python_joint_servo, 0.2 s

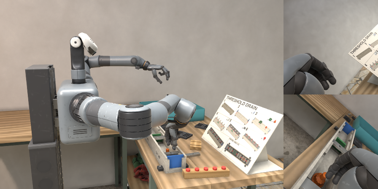R joints 59 87 -56 127 118 -57 -43, 454 -159 103, 1 -2 -100, 0 100 -2, 31, tips 17 23 123, 26 70 124, 6 71 124, -13 40 66. L joints 50 116 -39 118 123 -25 -6, 587 335 328, 44 -22 -87, -78 38 -49, 31, tips 17 -23 124, 26 -71 125, 6 -71 124, -13 -40 67. Torso joints 583. Base. Camera 56 -1111 565, 25 94 -21, 97 -25 0
right.servo_j([1.029, 1.514, -0.976, 2.222, 2.052, -1.004, -0.754])
right.gripper.move(0.031)
right.move_thumb(0.017, 0.023, 0.123)
right.move_index(0.026, 0.070, 0.124)
right.move_middle(0.006, 0.071, 0.124)
right.move_ring(-0.013, 0.040, 0.066)
left.servo_j([0.878, 2.032, -0.677, 2.056, 2.141, -0.428, -0.111])
left.gripper.move(0.031)
left.move_thumb(0.017, -0.023, 0.124)
left.move_index(0.026, -0.071, 0.125)
left.move_middle(0.006, -0.071, 0.124)
left.move_ring(-0.013, -0.040, 0.067)
torso.move(0.583)
base.move(0.000, 0.000, 0.000)

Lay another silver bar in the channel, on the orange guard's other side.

right.servo_j([1.114, 1.379, -0.948, 2.060, 2.072, -1.123, -0.745])
right.gripper.move(0.035)
right.move_thumb(0.017, 0.020, 0.123)
right.move_index(0.026, 0.073, 0.124)
right.move_middle(0.006, 0.073, 0.124)
right.move_ring(-0.013, 0.040, 0.067)
left.servo_j([0.876, 2.024, -0.675, 2.051, 2.133, -0.431, -0.106])
left.move_index(0.026, -0.070, 0.125)
left.move_middle(0.006, -0.070, 0.124)
left.move_ring(-0.013, -0.040, 0.066)
base.move(0.000, 0.000, 0.001)
